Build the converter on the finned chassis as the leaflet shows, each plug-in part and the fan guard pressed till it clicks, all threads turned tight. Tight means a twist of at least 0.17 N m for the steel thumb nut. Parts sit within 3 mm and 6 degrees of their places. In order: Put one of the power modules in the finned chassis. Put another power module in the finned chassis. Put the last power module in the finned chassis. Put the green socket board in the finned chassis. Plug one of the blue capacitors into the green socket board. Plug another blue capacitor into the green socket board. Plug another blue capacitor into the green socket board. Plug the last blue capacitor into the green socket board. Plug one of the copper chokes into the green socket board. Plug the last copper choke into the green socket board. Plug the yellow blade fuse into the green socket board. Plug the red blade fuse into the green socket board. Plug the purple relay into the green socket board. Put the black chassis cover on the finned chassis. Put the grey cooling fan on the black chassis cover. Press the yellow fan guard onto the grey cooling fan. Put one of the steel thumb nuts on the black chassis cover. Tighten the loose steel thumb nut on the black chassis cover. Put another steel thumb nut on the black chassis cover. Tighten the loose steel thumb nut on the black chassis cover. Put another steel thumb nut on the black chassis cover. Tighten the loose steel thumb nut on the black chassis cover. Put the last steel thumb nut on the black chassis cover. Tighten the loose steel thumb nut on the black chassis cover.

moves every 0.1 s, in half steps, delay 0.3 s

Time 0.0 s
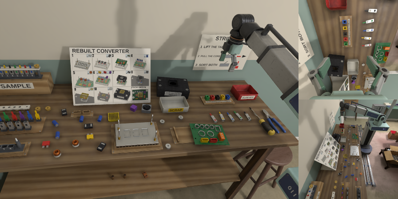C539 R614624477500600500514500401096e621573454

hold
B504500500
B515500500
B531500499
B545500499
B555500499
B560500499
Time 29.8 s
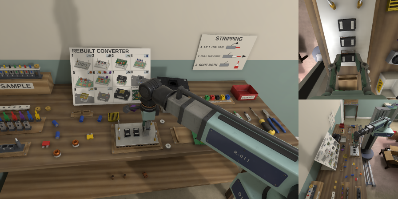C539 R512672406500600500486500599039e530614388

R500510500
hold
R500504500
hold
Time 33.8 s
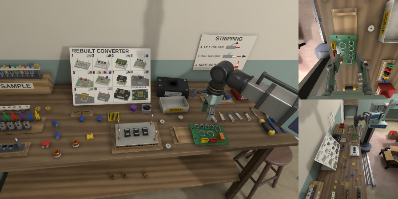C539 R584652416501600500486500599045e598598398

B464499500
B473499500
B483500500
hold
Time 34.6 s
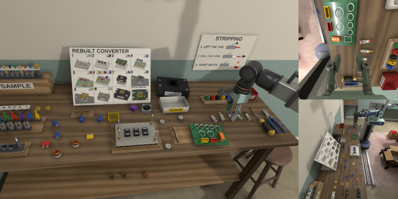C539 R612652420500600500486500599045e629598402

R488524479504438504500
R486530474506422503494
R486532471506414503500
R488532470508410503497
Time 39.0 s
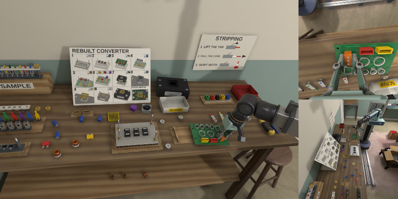C539 R606679405490599510401491492019e631620384

R458394496499496499500
R424396495497496497500
R397412493497494497500
R373440494494494497500
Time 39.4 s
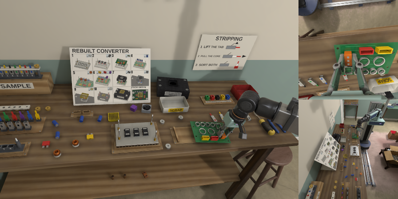C539 R605675405490599509401491492019e630615385

R360464493494494497500
R352478492494496497500
R350486491496496496500
R349490492496496496500
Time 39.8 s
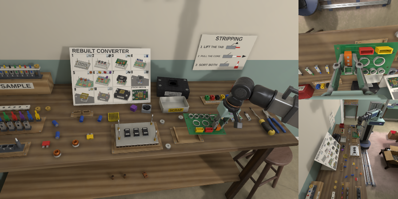C539 R591659404492599508401493489019e616603386

R350490491496496496500
R350490491
R349490490494498497500
R349490492496500496500
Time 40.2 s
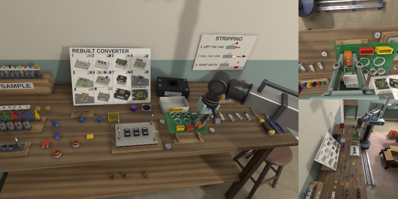C539 R571656403494600505401495487019e593601388

R349490492496500496500
R352492492496500496500
R356492491497500497500
R380500493497500497500
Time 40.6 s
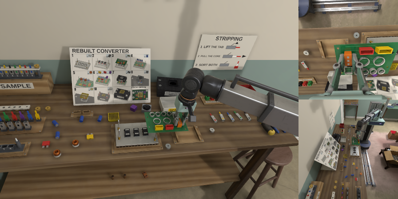C539 R545654402497600502401497486019e569599390

R408508494
R446510496499502499500
hold
hold
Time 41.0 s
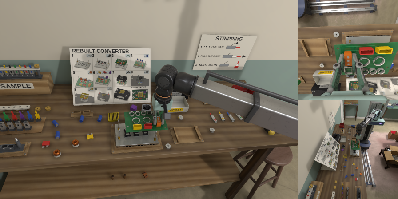C539 R522653401500600501401500486019e545598391

hold
hold
R497508500501498501500
R497516500503498503500
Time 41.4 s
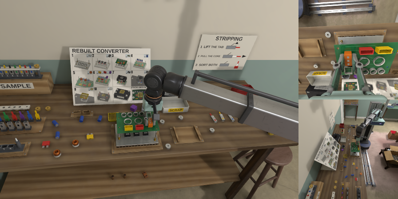C539 R515655401501600500401501487019e538599391

R497524500
R500528500
R500538500
R500552500
R500560500
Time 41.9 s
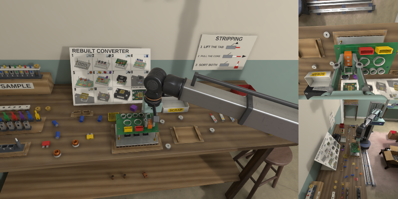C539 R515657400500600501401500486019e538601391

R500564500
R499552501
R500536500
R500520500
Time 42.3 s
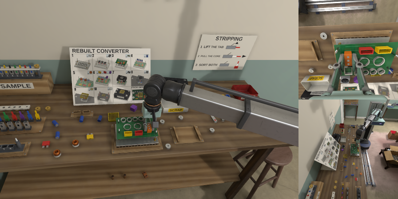C539 R515665400500600501401500486019e539607390

hold
hold
R500502500
R500500500500500500510
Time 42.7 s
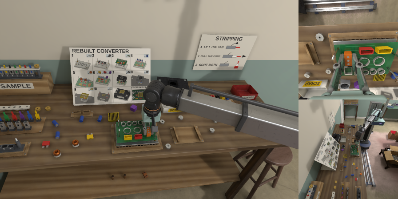C539 R515670401499600501401499486019e539613391

R500500500500500500506
hold
R500498500
R500494500
R500480500
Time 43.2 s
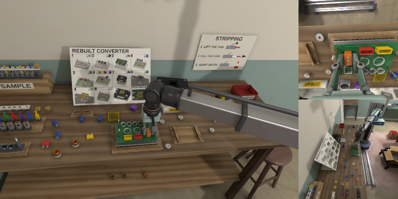C539 R515671401499600501401500486030e539613391

R500460500
R500434500
R500414500
R500416500
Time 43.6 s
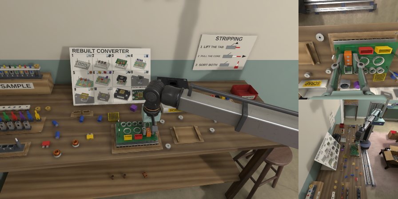C539 R515670401499600501401500486025e539612391

R500430500
R500456500
hold
hold
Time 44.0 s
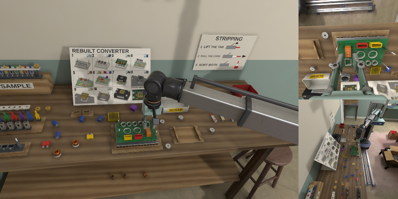C539 R515660401499600501401499486025e539602391

hold
hold
hold
B506500500
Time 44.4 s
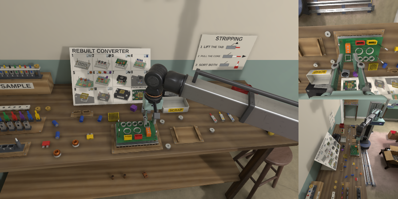C539 R515653401499600501401499486025e539597391

B515500500
B527501500
B538501500
B548500500
B556500500
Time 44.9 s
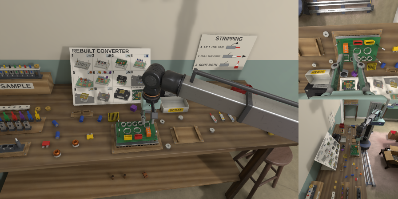C539 R511653400499600501401499486025e536597390

B562500500
B566500500
B568500501
B569501501
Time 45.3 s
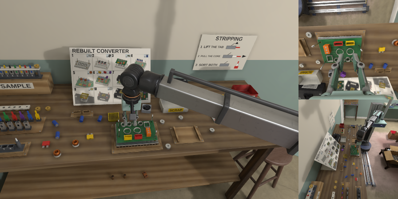C539 R494653398499600501401499486025e517597388

B567501500
B564500500
B559500500
B552500500
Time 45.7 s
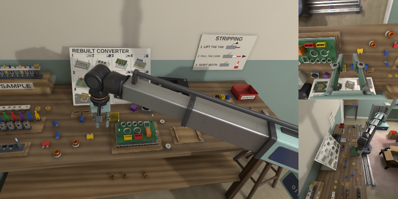C539 R462653392499600501401500486025e489597383

B544500500
B534500500
B524500500
B512500500
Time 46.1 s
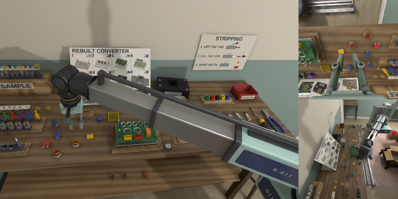C539 R440653390500600501401500486025e464597380

hold
hold
hold
hold
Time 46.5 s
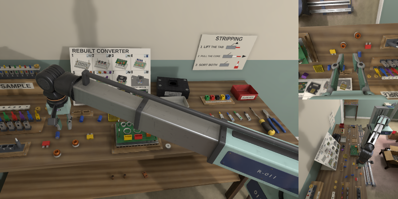C539 R429653388500600501401500486025e453597378

hold
R499500501500496500500
R494504508500480500500
R490510518499462499500
R491514528499440499500
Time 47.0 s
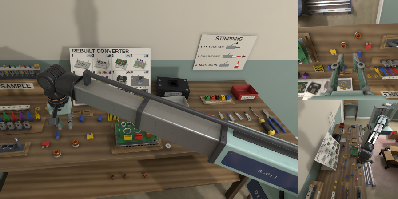C539 R430653388499600501401500486025e454597379

R495518535500422497500
R501518538501412499500
R505518540500408500500
R505518540500408500500
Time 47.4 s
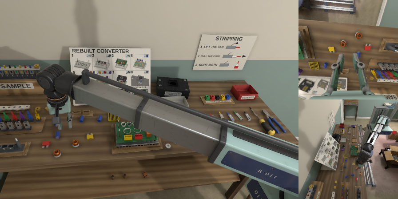C539 R429654390500600500405500470025e452598381

R505520543500406500503
R505520543500406500503
R505520543500406500500
R505520540500406500500
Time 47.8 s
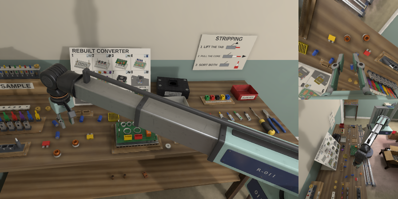C539 R429657396500600500429500430025e452601386

R505520540500406500500
R506520541500406500500
R506520541500406500500
R506520541500406500500
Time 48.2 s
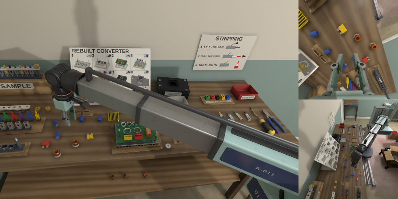C539 R430659402500600500466500406028e453604392

R505520540500406500500
R503520541500406500500
R505520543500406500500
R505520543500406500500
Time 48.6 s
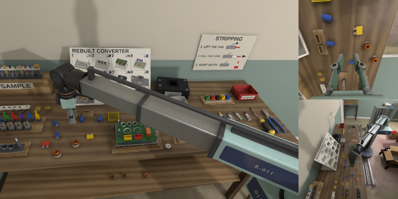C539 R431663409500600500522500403028e453607398

R506520541500406500500
R505520540500406500500
R505520540500408500500
R506520541501408501500
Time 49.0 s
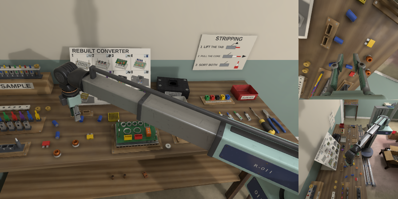C539 R432666416500600500567500426028e454609404

R505520540501410501500
R505524534500420500500
R504526527500436500500
R502522517500460500500
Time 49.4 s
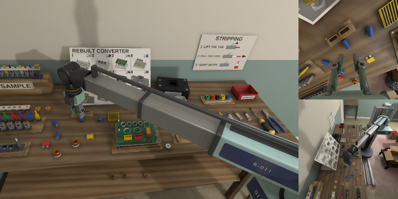C539 R432669422500600500594500467028e454612410

hold
hold
hold
hold
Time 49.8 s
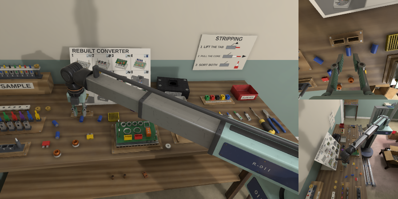C539 R433673427500600500600500504028e454615414

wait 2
R499518501501498499500
R499536501
R499550501
R500550500
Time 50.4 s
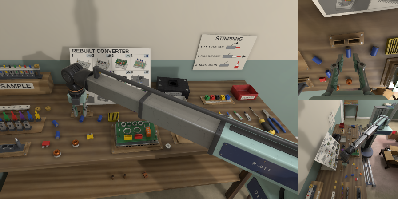C539 R433674427500600500600500507028e455616414

R500534500
R500520500
hold
hold
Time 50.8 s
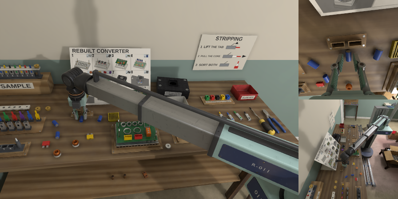C539 R433680427500600500600500508028e454621414

R500500500500500500472
hold
hold
hold
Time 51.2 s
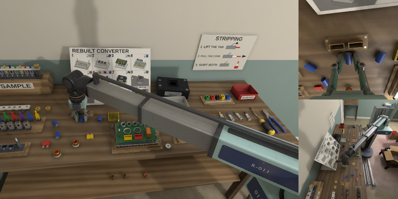C539 R433682427500600500600500508028e454624414

hold
hold
hold
hold
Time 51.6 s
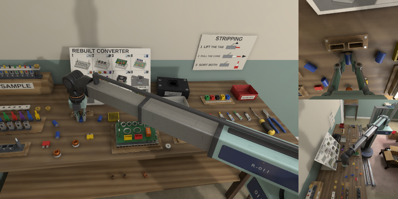C539 R433682427500600500600500508016e454624414

R500474500
R500450500
R500430500
R501428499
R500446500
hold
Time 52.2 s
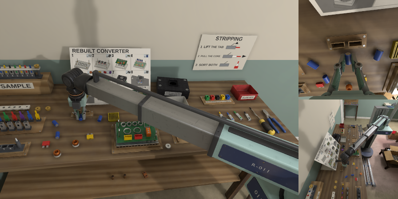C539 R433678427500600500600500508016e454621414

hold
hold
hold
hold
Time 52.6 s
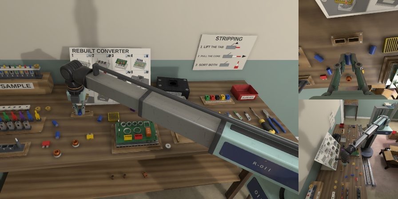C539 R433670427500600500600500508016e454613414

hold
B503500500
B506500500
B506500500
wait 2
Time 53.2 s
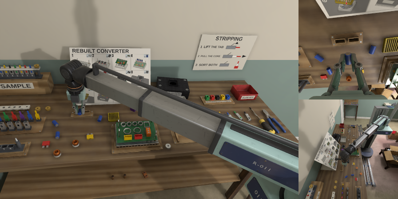C539 R433670427500600500600500508016e454613414

hold
hold
R501502499500502500500
R516508490500512500500
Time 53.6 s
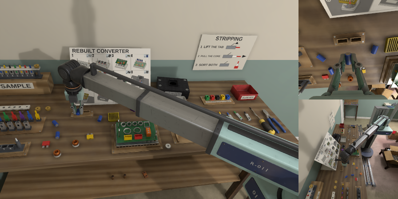C539 R431670427500600500600499508016e452613414

R534516478500524500500
R557528464500540500500
R573538455500552500500
R570542458500550500500
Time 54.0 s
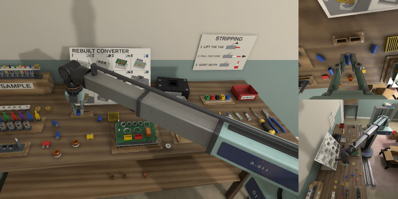C539 R432671426500600500600500505016e453613414

R554540467500540500500
R533528480
hold
R504506496500504500500
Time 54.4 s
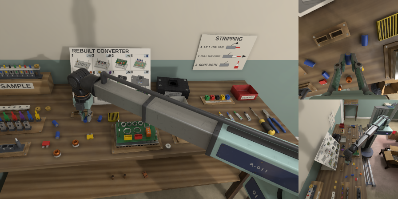C539 R442676420500600500598500481016e462617408

hold
R500502500
hold
hold
hold
